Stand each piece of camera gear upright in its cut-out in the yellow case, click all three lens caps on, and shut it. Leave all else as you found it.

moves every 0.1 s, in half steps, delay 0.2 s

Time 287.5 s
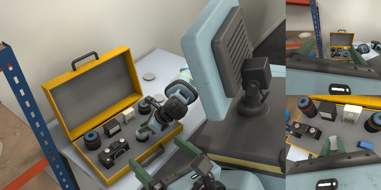C541 R479717450435572522533501594022e548679508 L496621342440510580580517558110e487670263

R527478592495512488540e569476543
R527492600495512488540
R528502602495512486531
R528500602493512487500
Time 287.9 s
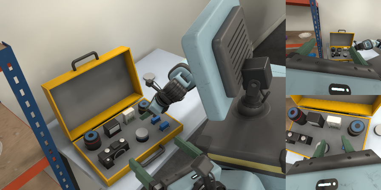C541 R484712469443578525541501591065e563673516 L496621342440510580580517558110e487670263

R528502602493512487500
R528504599493512487500e567490520
R527504600495512488500e562490514
R527510600495514488500e556496511
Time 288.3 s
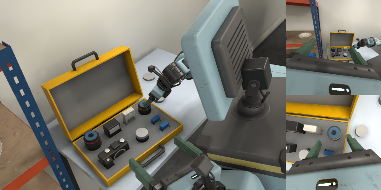C541 R490712491453584525549501587082e578672522 L496621342440510580580517558110e487670263

R529520596492514488500
R526540587493510490500
R521554576495508491500
R515566552496506493500
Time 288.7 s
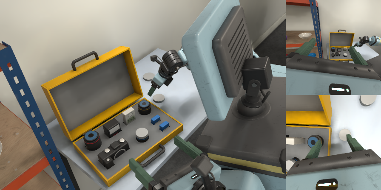C541 R496716511462589525556501583082e590672524 L496621342440510580580517558110e487670264

R509564530499504496500
R505554514
R503540506500502500500
R500526500
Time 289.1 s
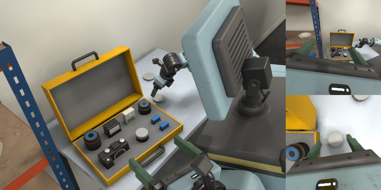C541 R498729520466591524559501581082e592677524 L496621342440510580580517558110e487670264

R499514499
R500506500
R500504500
hold
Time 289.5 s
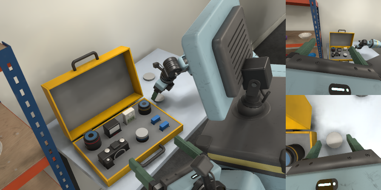C541 R498733520466591524560501580082e592678524 L496621342440510580580517558110e487670264

hold
hold
R500510500500500500491
R501520499
R501528499
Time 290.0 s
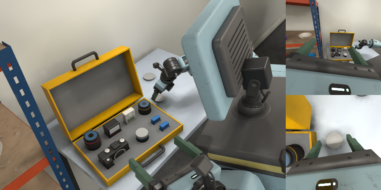C541 R498734520466591524560501580079e592679524 L496621342440510580580517558110e487670264

R500528500
R500522500e499500501
R500510500
R500502500
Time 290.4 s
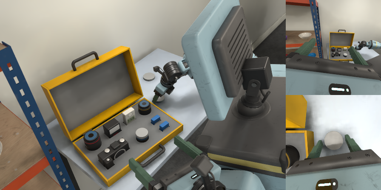C541 R499740520466591524560501580073e592680524 L496621342440510580580517558110e487670263

R500500500
R500502500500500500460
R500502500500500500460
R500500500500500500460
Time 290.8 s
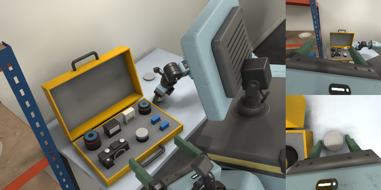C541 R499740520466591524560501580070e592680524 L496621342440510580580517558110e487670263

R500500500500500500490
R500500500500500500490
R500500500500500500490
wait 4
R500488500
R500472500
R499448499
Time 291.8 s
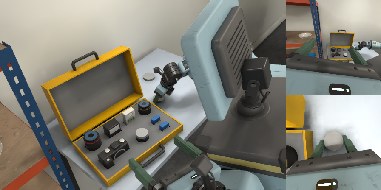C541 R499740520466591524560501580060e592680524 L496621342440510580580517558110e487670263

R499428496
R493410487
R485408475
R471420453500498500500
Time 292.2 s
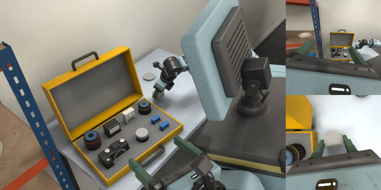C541 R498727519466591524560501580060e592675524 L496621342440510580580517558110e487670263

R460440433500496500500e441472492
R452468422
R451492417500496500500
R455510425
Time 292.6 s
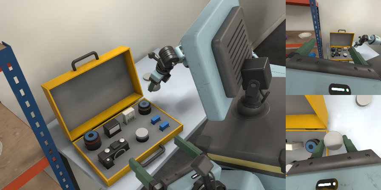C541 R492712508465591524558501581060e580670522 L496621342440510580580517558110e487670263

R463518436500498500500
R475524458500498500500
R485526475
R493520490
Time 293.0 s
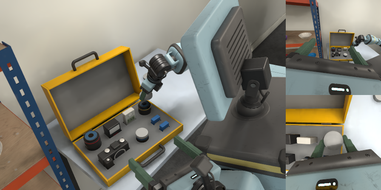C541 R483714492465591523557501582060e567672519 L496621342440510580580517558110e487670263

R499512496
R500506500
R500504500
hold
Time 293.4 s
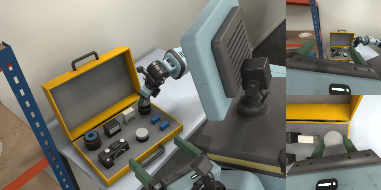C541 R481718490465591523556501583060e566673518 L496621342440510580580517558110e487670263

hold
hold
R501506501
R501512501
R500516500
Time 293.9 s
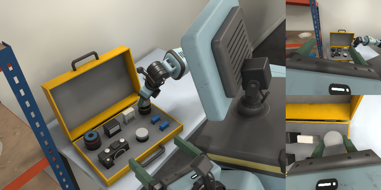C541 R481718490465591523556501583060e566674518 L496621342440510580580517558110e487670263

R500514500
R500512500
R500508500
R500506500
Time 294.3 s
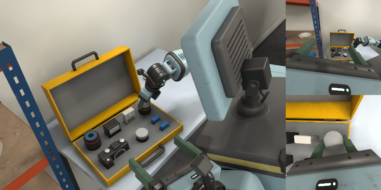C541 R481721490465591523556501583060e566675518 L496621342440510580580517558110e487670263

hold
hold
R500504500500500500510
hold
hold
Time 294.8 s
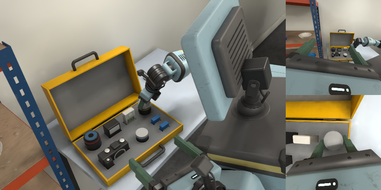C541 R481722490465591523556501583060e566675518 L496621342440510580580517558110e487670263

R500498500
R500496500
R500484500e500484500
R500472500
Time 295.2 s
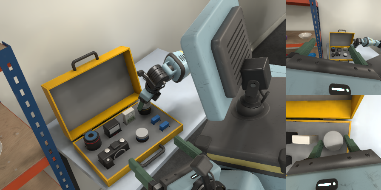C541 R481722490465591523556501583070e566675518 L496621342440510580580517558110e487670263

R497474503
R493486504
R494492503
hold
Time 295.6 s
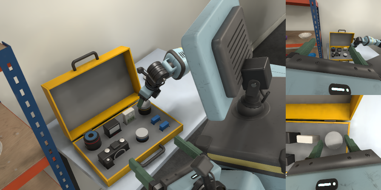C541 R481718491465591523556501583070e566672518 L496621342440510580580517558110e487670263

R500500500
R500500500500500500460
R500502500500500500460
R500502500500500500460
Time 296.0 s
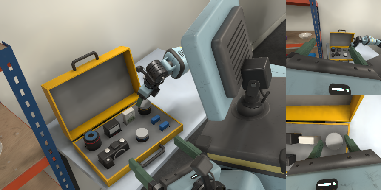C541 R481717491465591523556501583065e566672518 L496621342440510580580517558110e487670263

R500502500
hold
hold
R500502500
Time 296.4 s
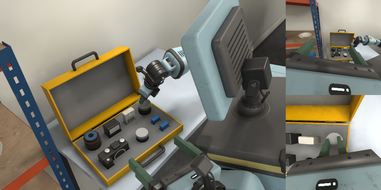C541 R481717491465591523556501583025e566672518 L496621342440510580580517558110e487670263

hold
R500506500
R500508500
R500508500
R500506500
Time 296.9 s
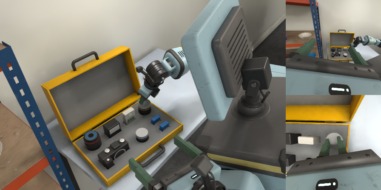C541 R481718491465591523556501583025e566673518 L496621342440510580580517558110e487670263

R500506500
hold
hold
R500518500
R500528500
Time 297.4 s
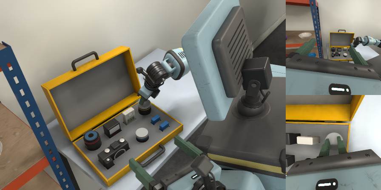C541 R480719491465591523556501583025e566673518 L496621342440510580580517558110e487670263

R501538501
R501546501
R501550501
R500552503
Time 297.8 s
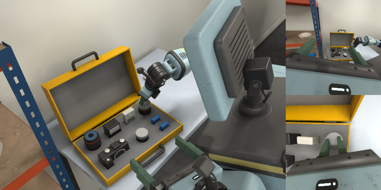C541 R481719491463590524556501583025e566674518 L497621341440510580580517558110e487670264

R500554503
hold
hold
R500536503
R500520503
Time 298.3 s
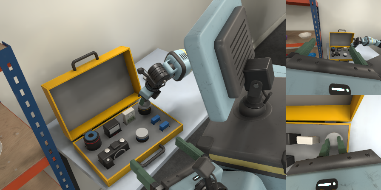C541 R481719491462589524556501583025e566674518 L497622341440510580580517558110e487670264

R499512501
R499504501
hold
hold
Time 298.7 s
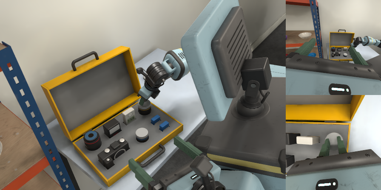C541 R481719491465591523556501583025e566674518 L496621342440510580580517558110e487670263

hold
hold
R501492501
R504478504
R512458519
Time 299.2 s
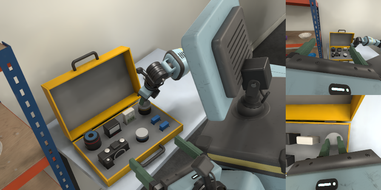C541 R481718491465591523556501583025e566673518 L496621342440510580580517558110e487670263

R527448535500500500540
R543460558501500501540
R553480576501502501540e578488523
R550494590501502501540
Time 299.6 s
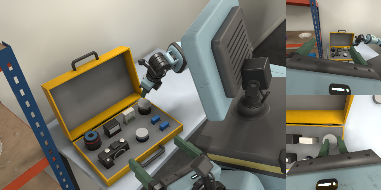C541 R486709498464590523556501583043e574670521 L496621342440510580580517558110e487670263

R537500596501502501532
R518504600503502503500
R504502602503502503500
R493502604503502503500
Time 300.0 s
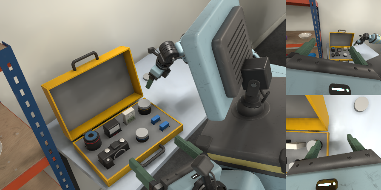C541 R494708519463589525557501582089e589670524 L497621342440510580580517558110e487670263

R484502604
R480502602503502503500
R479504601e482496498
R480514600503502503500
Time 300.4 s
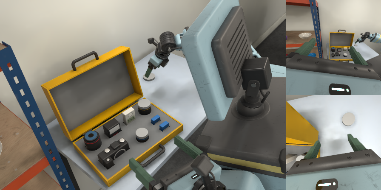C541 R492708541461588527558501581089e589671524 L496621342440510580580517558110e487670263

R480528594
R484552580503502503500
R485572563
R490578539
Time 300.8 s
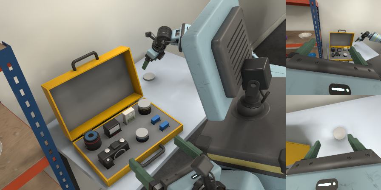C541 R488714562460587528559501580089e583672523 L496621342440510580580517558110e487670263

R494572520501500501500
R497558506
R500544500
R500526500
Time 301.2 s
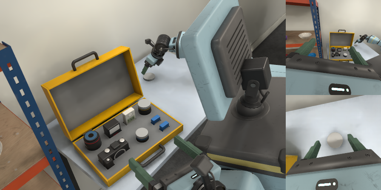C541 R487729568460587529559501580089e580678522 L496621342440510580580517558110e487670263

R500514500
R499506499
R499506499
hold
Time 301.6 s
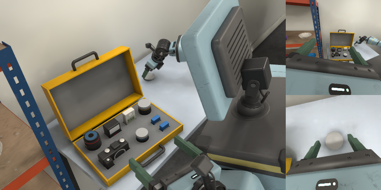C541 R487733568460587529560501580089e580680522 L496621342440510580580517558110e487670263

hold
hold
R501510499500500500490
R501520499
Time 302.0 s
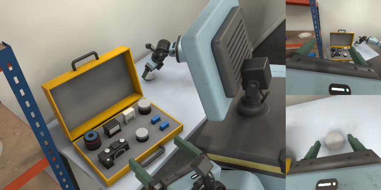C541 R486733568460587529560501580089e580680522 L496621342440510580580517558110e487670263

R500528500
R499528501
R500522500
R500512500
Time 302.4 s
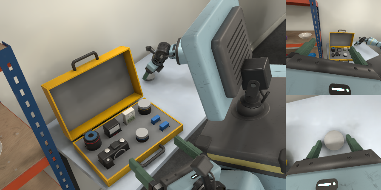C541 R486738568460587529560501580079e579682521 L496621342440510580580517558110e487670263

R500506500
hold
hold
R500500500500500500460
